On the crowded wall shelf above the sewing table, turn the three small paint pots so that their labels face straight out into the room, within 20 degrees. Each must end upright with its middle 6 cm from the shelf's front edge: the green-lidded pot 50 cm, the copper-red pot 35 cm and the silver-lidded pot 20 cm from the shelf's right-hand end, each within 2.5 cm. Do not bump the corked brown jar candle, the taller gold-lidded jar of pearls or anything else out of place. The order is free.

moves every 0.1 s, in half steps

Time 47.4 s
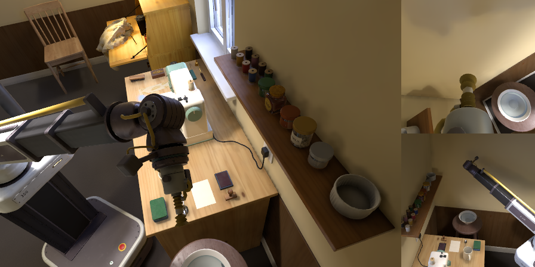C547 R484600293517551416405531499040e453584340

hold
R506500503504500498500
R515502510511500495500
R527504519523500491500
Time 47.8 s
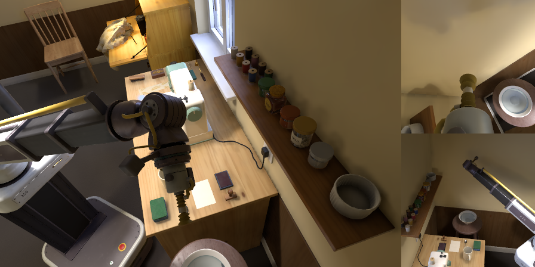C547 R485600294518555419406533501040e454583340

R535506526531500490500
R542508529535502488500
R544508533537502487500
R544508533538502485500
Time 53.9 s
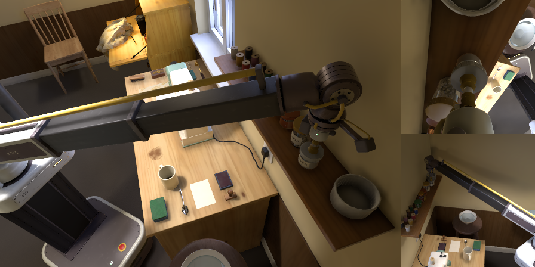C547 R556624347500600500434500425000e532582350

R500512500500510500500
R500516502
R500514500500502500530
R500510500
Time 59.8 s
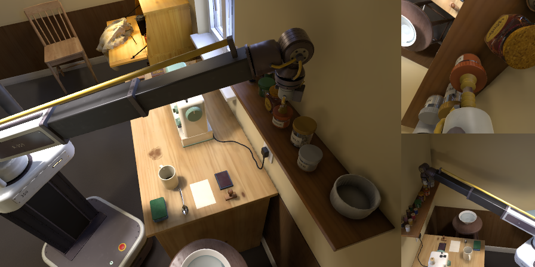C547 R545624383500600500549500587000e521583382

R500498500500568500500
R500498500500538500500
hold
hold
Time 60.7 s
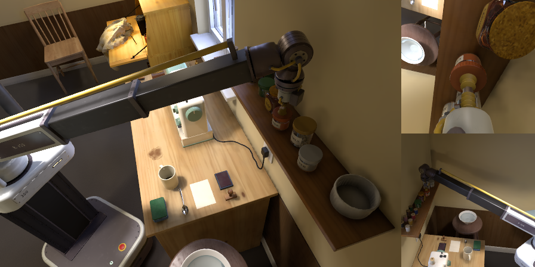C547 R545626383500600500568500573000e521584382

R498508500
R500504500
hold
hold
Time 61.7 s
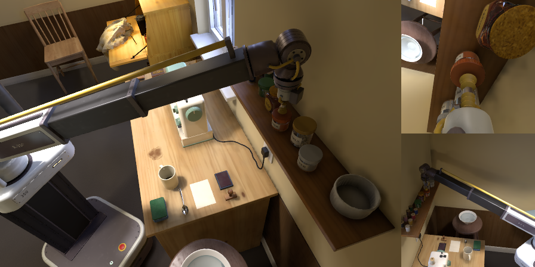C547 R545625383502600500566498575040e520583382

R498458512498474480500
R499460520497468478500
R497464527497466476500
R494472535495466476500
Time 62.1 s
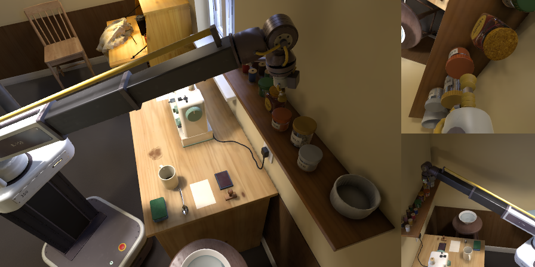C547 R544617386517599500549491587040e512577386

R493480541495466478500
R494486545493466479500
R496488547494466481500
R494492551492466481500
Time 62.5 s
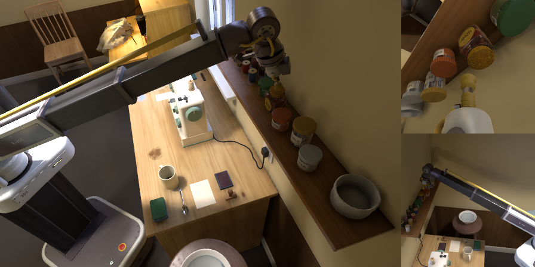C547 R543613396532595502523490597040e505576393

R494496551490464483500
R492498551488464487500
R493500555489464489500
R493502555489464491500
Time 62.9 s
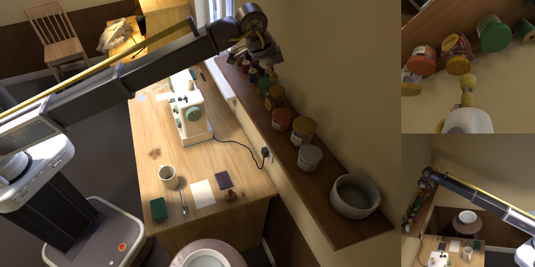C547 R542613407540592504497497600040e499577401

R493504555487462494500
R493504555487462496500
R495508553488464498500
R495510541490472499500
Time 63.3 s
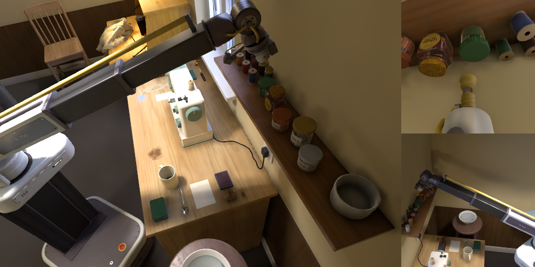C547 R540614418541591507472506596040e497578410

R497510527492480501500
R497506510496490500500
hold
hold
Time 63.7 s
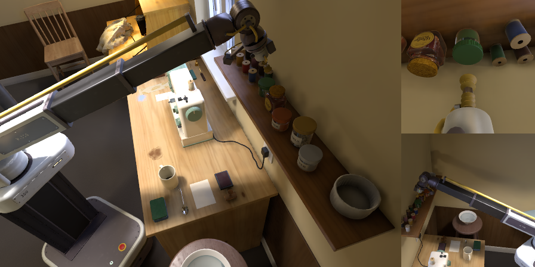C547 R540615420541591507466508594040e497579413

R500500500
hold
R500504500499500504460
R500510498498500512500
R500518498497500523500
R500526498496500531500
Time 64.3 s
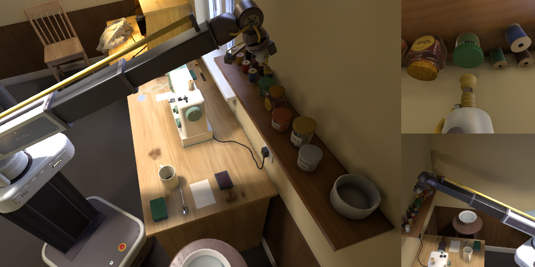C547 R540617420534594505465507594000e500580414

R500528500494500535500
R500530500495500537500
R500528500494500535500
R498528498496500531500
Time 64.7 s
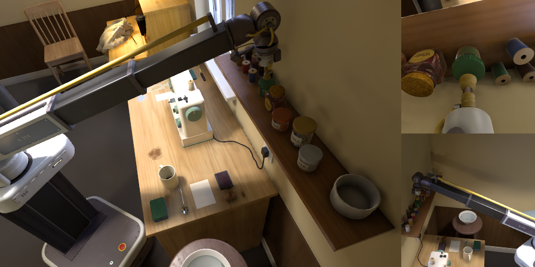C547 R540623420510600502464502593000e511582415

R498526498497500523500
R500522500
R500514500
R500506500
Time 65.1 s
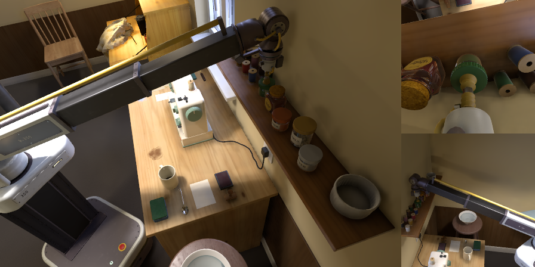C547 R540627420500600500464500593000e516586416

R500502500
R500496500
R494488497500508500500
R483482494500524500500
R470482490500536500500
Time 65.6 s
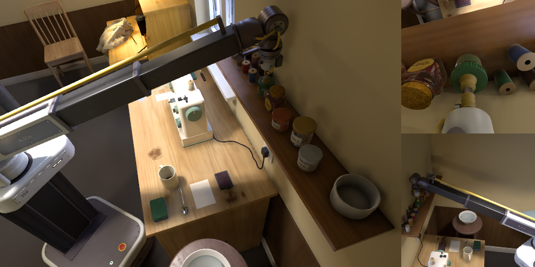C547 R538626420500600500470500596000e515584416

R467488490500540500500
R473496491500550500500
R487498496500570500500
R498500498500590500500
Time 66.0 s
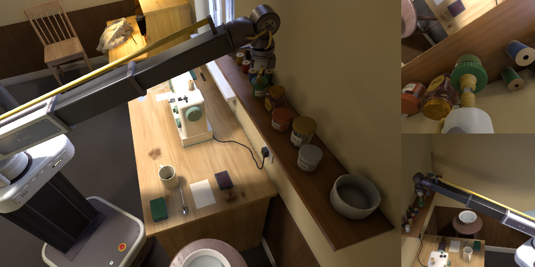C547 R533624418500600500506500600000e510583414

R500500500500602500500
R500500500500606500500
R500498500500608500500
R500498500500608500500
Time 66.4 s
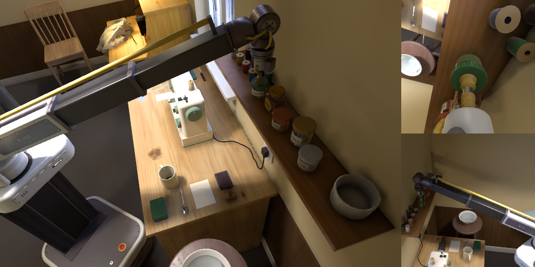C547 R533624418500600500563500577000e510583414

R500500500500610500500
R500500500500598500500
R500500500500578500500
R500498498500550500500
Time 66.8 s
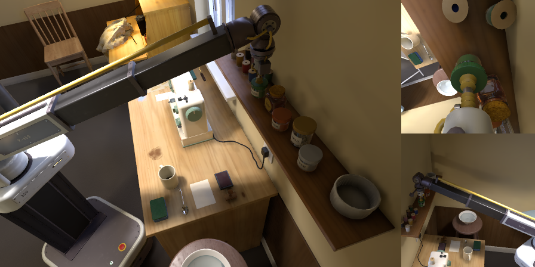C547 R533624418500600500599500512000e510583414

R500498498500524500500
hold
hold
R499506504
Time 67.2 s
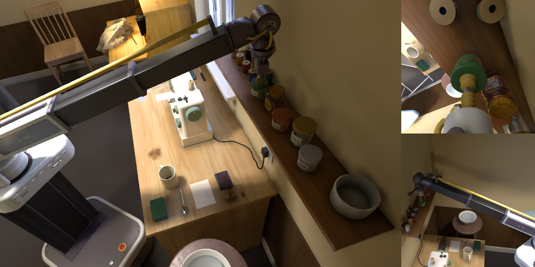C547 R533624418500600500600500502000e510583414

R497510506
R499514504
R498514502500500500530
R500510500
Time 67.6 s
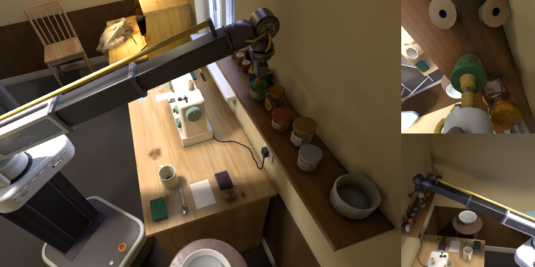C547 R533627419500600500600500502000e509585415

hold
hold
hold
hold
hold
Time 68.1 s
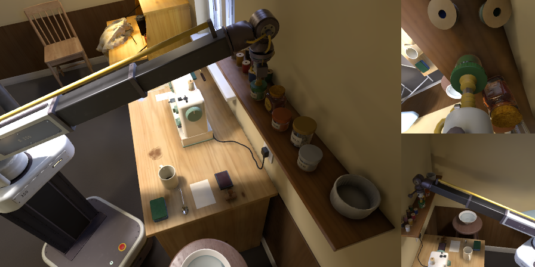C547 R533627419500600500600500502040e509586415

hold
R498486500500500496500
R496470499499500492500
R481448496502500482500
R467438492505500473500
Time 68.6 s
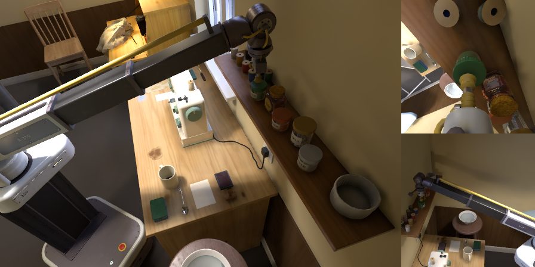C547 R533624419503600500600497502040e506581414

R440442485506500467500
R419460480506500467500
R403476478504500469500
R400488476503500473500
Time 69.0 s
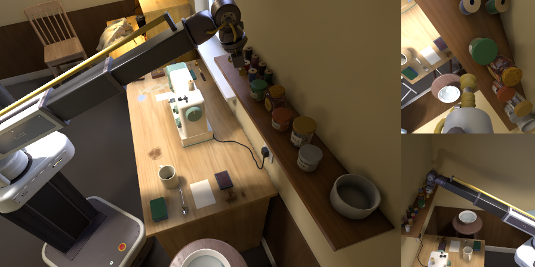C547 R517613415527596504596473501040e481576409

R403494478502500482500
R409498479503500490500
R430500485501500496500
R454500488
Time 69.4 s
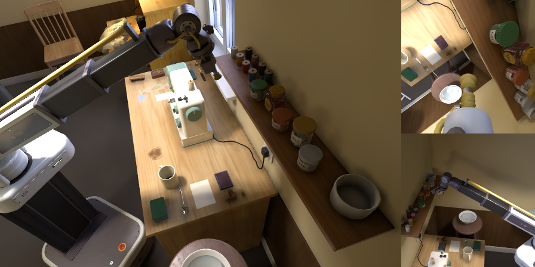C547 R499612411536593506593463501040e459577405

R479500495
hold
R498500500
hold
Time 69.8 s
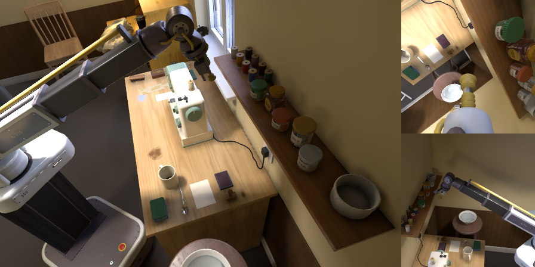C547 R497612410536593506593464501040e456577404

hold
hold
hold
hold
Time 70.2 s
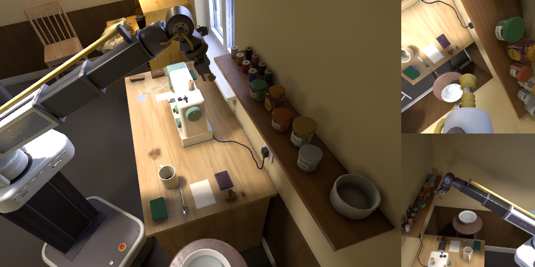C547 R497612410536593506593464501040e456577404

hold
hold
hold
hold
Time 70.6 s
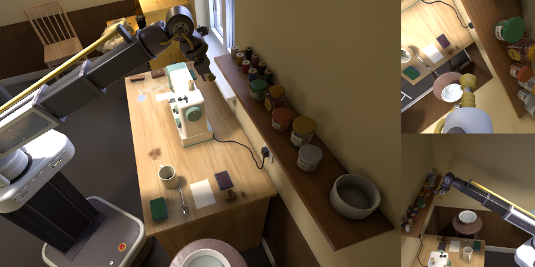C547 R497612410536593506593464501040e456577404

done
